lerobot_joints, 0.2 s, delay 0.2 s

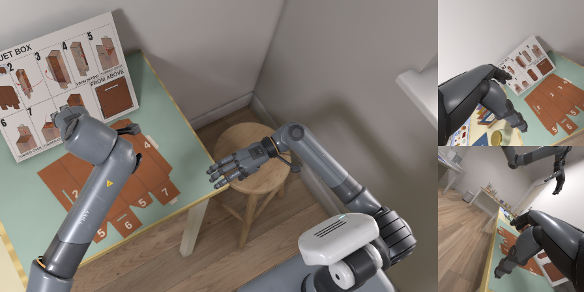R joints 1 34 -8 108 101 -75 -74, 447 -120 113, 5 56 -82, 2 82 57, 96, tips 17 -13 122, 29 106 123, 6 107 125, -18 107 121. L joints 58 76 -28 120 72 -91 52, 569 238 459, 0 0 -100, -100 0 0, 96, tips 17 13 122, 29 -106 123, 6 -107 125, -18 -107 121. Torso joints 764. Base. Camera 35 371 1482, 33 -33 -88, -50 -85 13
{"right_j1.pos": 1.0, "right_j2.pos": 33.6, "right_j3.pos": -7.9, "right_j4.pos": 108.2, "right_j5.pos": 101.2, "right_j6.pos": -75.1, "right_j7.pos": -73.9, "right_grip.pos": 100, "right_thumb_x.pos": 16.9, "right_thumb_y.pos": -12.8, "right_thumb_z.pos": 121.9, "right_index_x.pos": 29.1, "right_index_y.pos": 106.0, "right_index_z.pos": 123.5, "right_middle_x.pos": 5.6, "right_middle_y.pos": 107.0, "right_middle_z.pos": 124.6, "right_ring_x.pos": -18.0, "right_ring_y.pos": 106.9, "right_ring_z.pos": 121.1, "left_j1.pos": 57.6, "left_j2.pos": 75.6, "left_j3.pos": -27.5, "left_j4.pos": 120.0, "left_j5.pos": 72.0, "left_j6.pos": -91.4, "left_j7.pos": 51.9, "left_grip.pos": 100, "left_thumb_x.pos": 16.9, "left_thumb_y.pos": 12.6, "left_thumb_z.pos": 122.0, "left_index_x.pos": 29.1, "left_index_y.pos": -106.0, "left_index_z.pos": 123.5, "left_middle_x.pos": 5.6, "left_middle_y.pos": -106.9, "left_middle_z.pos": 124.6, "left_ring_x.pos": -18.0, "left_ring_y.pos": -107.0, "left_ring_z.pos": 121.0, "t1.pos": 763.9, "forward.pos": 0.0, "left.pos": 0.0, "turn_left.pos": 0.0}

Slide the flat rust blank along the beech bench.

{"right_j1.pos": -0.1, "right_j2.pos": 33.4, "right_j3.pos": -6.9, "right_j4.pos": 107.2, "right_j5.pos": 105.0, "right_j6.pos": -76.8, "right_j7.pos": -74.9, "right_grip.pos": 100, "right_thumb_x.pos": 16.8, "right_thumb_y.pos": -12.7, "right_thumb_z.pos": 121.9, "right_index_x.pos": 29.1, "right_index_y.pos": 105.9, "right_index_z.pos": 123.5, "right_middle_x.pos": 5.6, "right_middle_y.pos": 107.0, "right_middle_z.pos": 124.6, "right_ring_x.pos": -18.0, "right_ring_y.pos": 106.8, "right_ring_z.pos": 121.1, "left_j1.pos": 57.6, "left_j2.pos": 75.5, "left_j3.pos": -27.6, "left_j4.pos": 119.9, "left_j5.pos": 72.0, "left_j6.pos": -91.4, "left_j7.pos": 51.8, "left_grip.pos": 100, "left_thumb_x.pos": 16.8, "left_thumb_y.pos": 12.6, "left_thumb_z.pos": 122.0, "left_index_x.pos": 29.1, "left_index_y.pos": -106.0, "left_index_z.pos": 123.5, "left_middle_x.pos": 5.6, "left_middle_y.pos": -106.9, "left_middle_z.pos": 124.6, "left_ring_x.pos": -18.0, "left_ring_y.pos": -107.0, "left_ring_z.pos": 121.0, "t1.pos": 763.6, "forward.pos": 0.0, "left.pos": 0.0, "turn_left.pos": 0.0}
